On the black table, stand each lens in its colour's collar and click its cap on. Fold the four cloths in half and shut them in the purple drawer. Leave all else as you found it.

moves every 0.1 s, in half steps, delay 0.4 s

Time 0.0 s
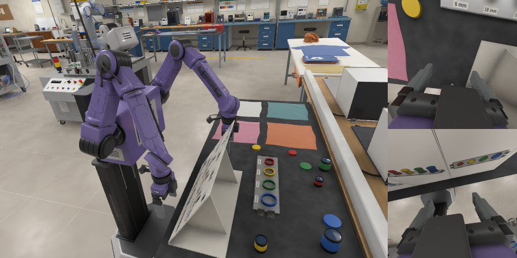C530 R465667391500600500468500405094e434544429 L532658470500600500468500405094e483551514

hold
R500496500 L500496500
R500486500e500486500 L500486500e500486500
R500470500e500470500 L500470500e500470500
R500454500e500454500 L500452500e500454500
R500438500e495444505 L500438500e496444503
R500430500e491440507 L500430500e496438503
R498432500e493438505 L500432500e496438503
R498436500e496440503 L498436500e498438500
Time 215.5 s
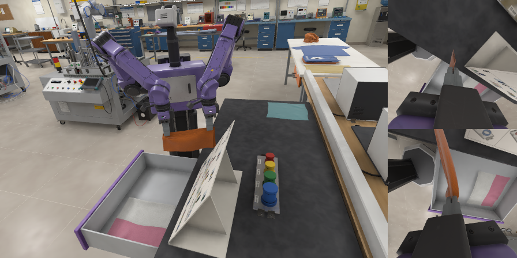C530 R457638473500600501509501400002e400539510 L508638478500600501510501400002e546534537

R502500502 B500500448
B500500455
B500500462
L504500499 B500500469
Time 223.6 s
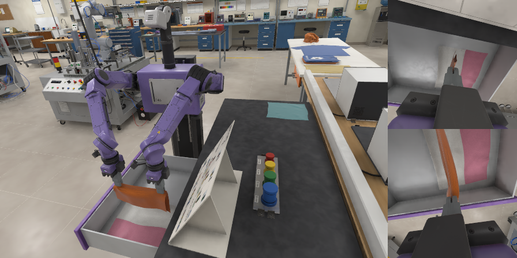C530 R406674431500600501472501404002e384576499 L455674416500600500472500404002e501573469

R500540502 L503540504
R504534514 L506534513
R508526527e492500501 L508526525
R509520539e491488505 L511522537e506488501
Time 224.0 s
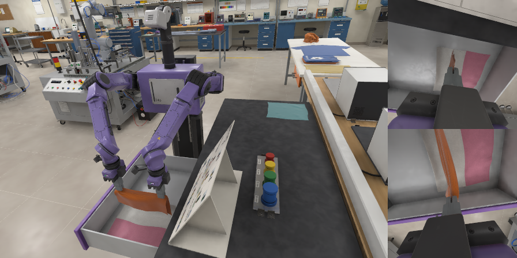C530 R406680430500600500472500404002e385579497 L455680416500600500472500404002e500577467

R512516543 L512518543e508482503
R512516545 L512518545
R512518545 L512516545
R512522545 L514522544
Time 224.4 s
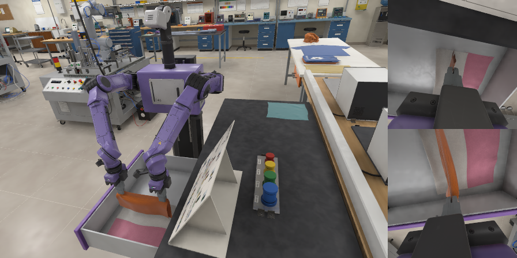C530 R407686432500600500472500404002e386582496 L455686417500600500472500404002e499579467

R512526545 L514526544
R512530545 L514530544
R512534545 L512532545
R510534543 L512534545
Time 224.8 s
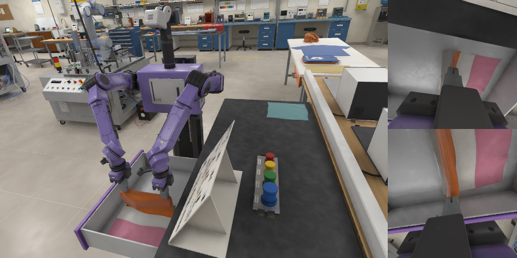C530 R409689438500600500472500404002e385579497 L457689424500600500472500404002e500576468

R512534545 L512534545
R512534545 L514534544
R512534545 L514534542
R512532541 L512534541
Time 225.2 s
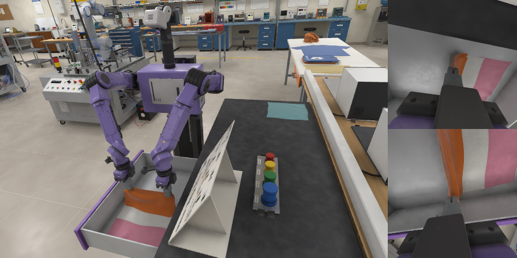C530 R411693445500600500472500404002e385578497 L459693430500600500472500404002e499575468

R511532539 L511532539
R509530537 L511530537
R509530535 L511530535
R509530535 L511530535
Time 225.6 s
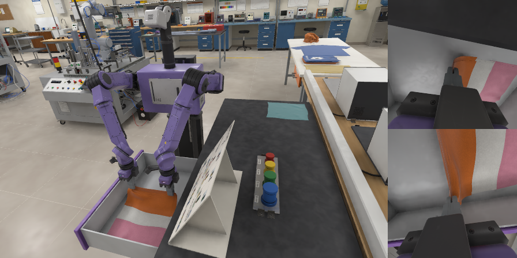C530 R412698451500600500472500404002e387578497 L461698437500600500472500404002e497575469

R509530535 L511530535
R509530535 L511530535e488510502
R509530537 L509530535
R509530537 L511530535
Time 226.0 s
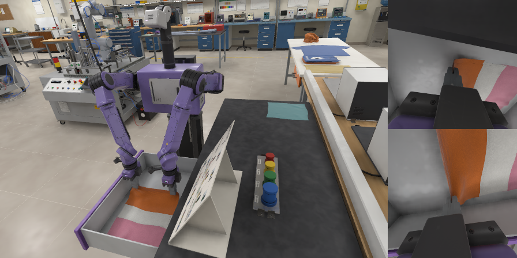C530 R414703457500600500472500404002e390578496 L463703443500600500472500404002e495575470

R509528535 L511528535
R508520525 L508520525
R504512514
hold
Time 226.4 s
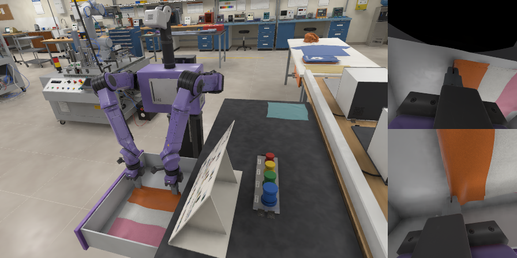C530 R416708462500600500472500404002e393579496 L464708448500600500472500404002e492577470

hold
hold
hold
R498500500500500500524 L500500500500500500524
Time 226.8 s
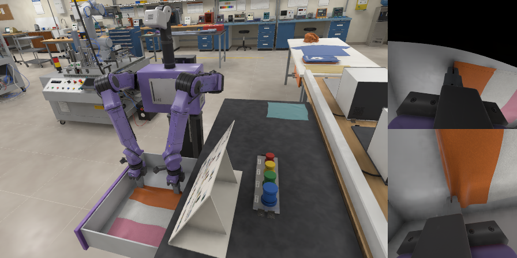C530 R417711467500600500472500404002e396580495 L465711452500600500472500404002e490578471

hold
R500500500
hold
R502498502 L500500502
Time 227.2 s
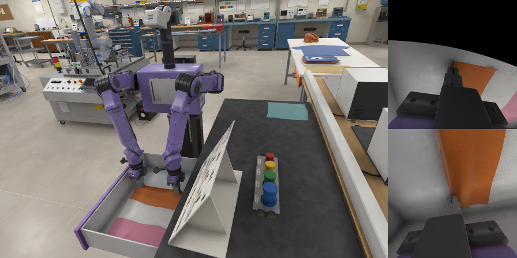C530 R417712467500600500472500404002e397580495 L465712453500600500472500404002e490578471

R503498510 L503498510
R507498519 L507498519
R508498529 L508498529
R511498533 L511498533
R511498535 L509498535
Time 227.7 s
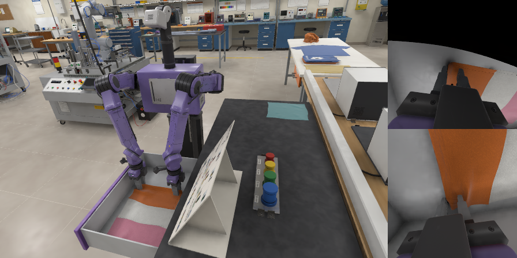C530 R417712467500600500472500404026e397580495 L465712452500600500472500404026e490578471

R509492533 L511492533
R508468531 L508468531
R506438527 L508438527
R507414523 L505414523
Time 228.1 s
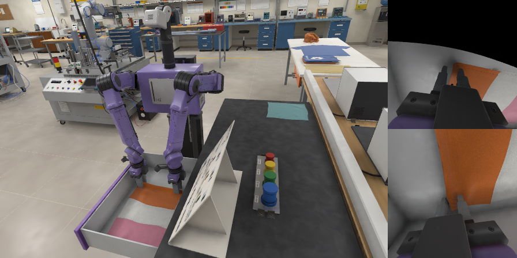C530 R418712470500600500472500404026e399579495 L466711456500600500472500404026e488577472

R507400521500500500524 L505400522500500500524
R504390514 L504390514e551408533
R503380506 L501382506
R500374498e436418563 L500374500
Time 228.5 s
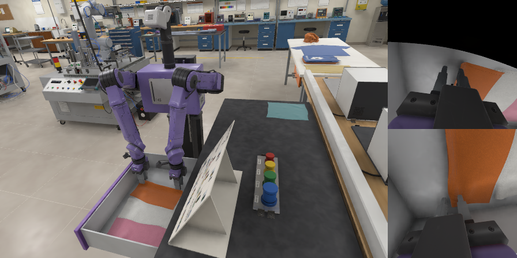C530 R419708475500600500472500404026e402574497 L468708460500600500472500404026e487572475

R499370496 L499370496
R497370494 L499368496
R497368494 L497370496
R499372496 L499372496e578438552
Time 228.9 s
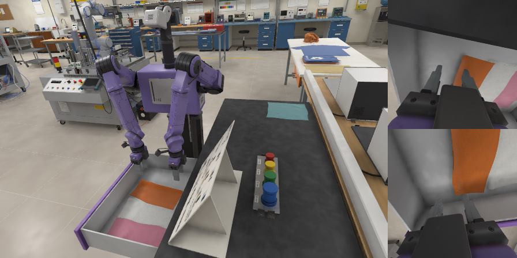C530 R420692477500600500472500404050e399560504 L469692463500600500472500404050e493558480

R499374494 L497376496e576448550
R499378496 L499376494
R499378494 L499378494
R499378494 L499378494
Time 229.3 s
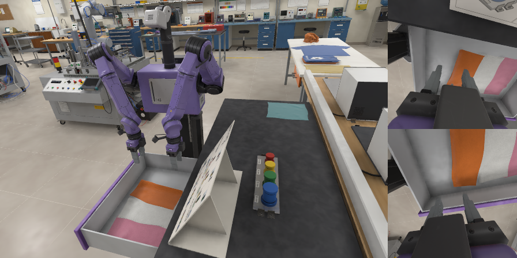C530 R420672477500600500472500404050e389549515 L468672462500600499472499404050e504545488

R497384494 L497386496e553472547
R499414496 L497414496
R500450498
hold
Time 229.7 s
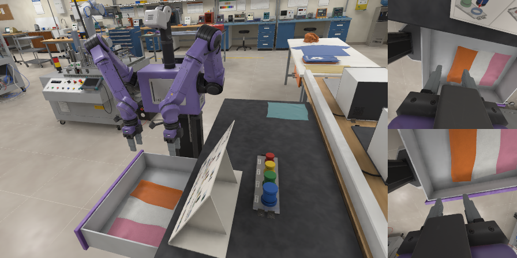C530 R420653476500600500472500404050e383541526 L468653462500600500472499404050e515537496

hold
hold
hold
B499500500
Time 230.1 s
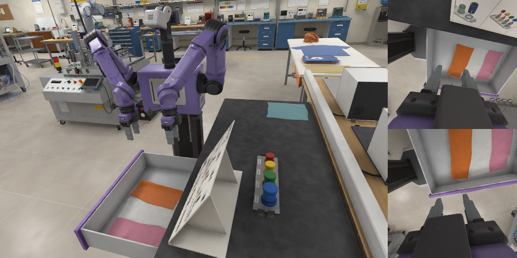C530 R419639475500600500472500404050e380538534 L468638461500600500472500404050e522534502

B490500500
B475500500
B460500500
B454500500
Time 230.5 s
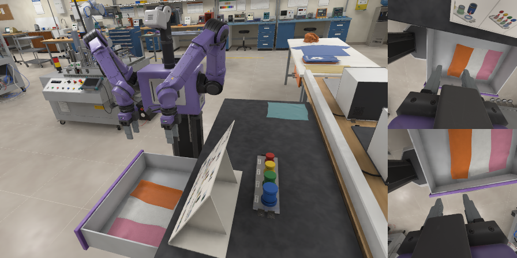C530 R419638475500600500472500404050e380538534 L468638461500600500472500404050e522534502

B458500500
B472500500
B489500501
B500500505
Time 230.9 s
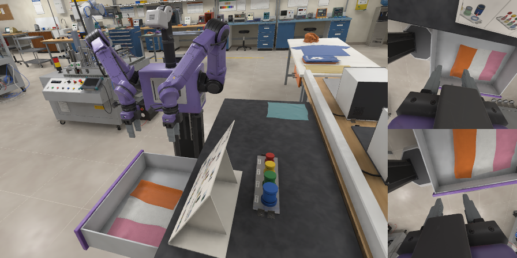C530 R421639482500600501472501404050e383538542 L470639468500600501472501404050e525534510

B502500511
B501500518
B500500525
L505496505 B500500532
